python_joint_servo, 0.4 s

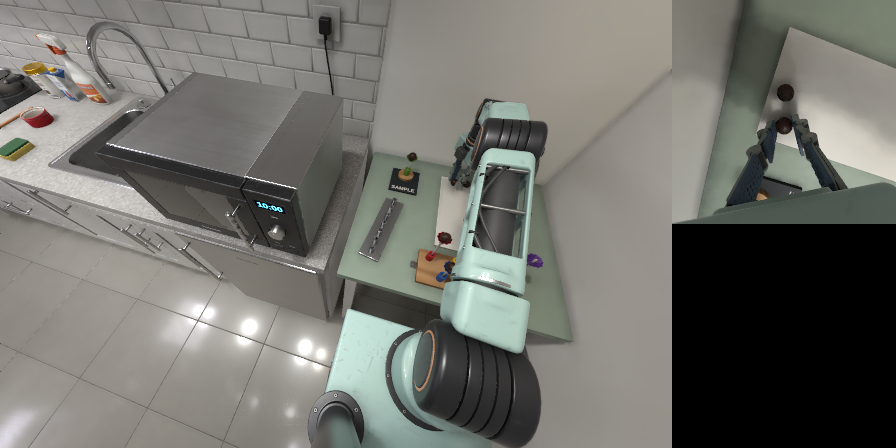R joints 4 73 -10 44 7 61 47, 719 -104 44, 4 -7 -100, -83 -56 0, 27. Torso joints 451. Camera -13 155 723, 51 15 -85, 29 -96 0
arm.servo_j([0.061, 1.278, -0.177, 0.760, 0.124, 1.062, 0.812])
arm.gripper.move(0.027)
torso.move(0.451)

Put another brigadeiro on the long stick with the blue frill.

arm.servo_j([0.060, 1.011, -0.182, 1.135, 0.117, 0.954, 0.760])
arm.gripper.move(0.023)
